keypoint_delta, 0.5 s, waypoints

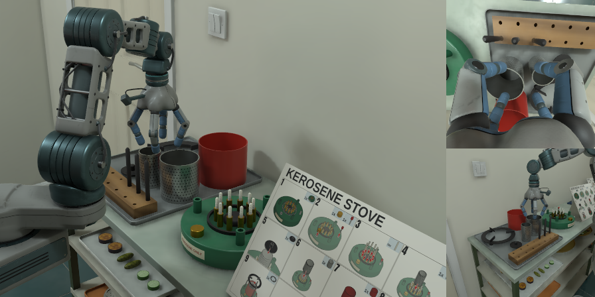R -164 587 1406, 1 100 -1, 8 1 100, 80, tips 0 -49 157, 49 0 158, 0 50 157, -49 0 158. Camera 752, 1 40 92, 100 -2 0

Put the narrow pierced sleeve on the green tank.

R466519552513499495483499504t500500500i500500500m500500500r500500500
